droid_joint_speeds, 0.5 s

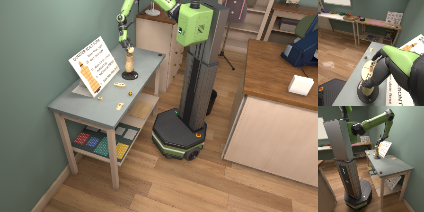R joints -41 121 110 32 108, 400 -253 1014, -31 35 -88, 74 67 0, 51, tips 16 4 124, 15 94 126, 7 45 63, -10 44 55. Torso joints 731. Base. Camera 1088 1218 1811, -43 -64 -64, -86 51 6

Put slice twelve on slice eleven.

[0.01, 0.00, 0.00, 0.01, 0.01, 0.63, 0.000, 0.000, 0.000, 0.000, 0.000, 0.000, 0.000, 0.000, 0.000, 0.000, 0.000, 0.000, -0.043, 0.000, 0.000, 0.000]
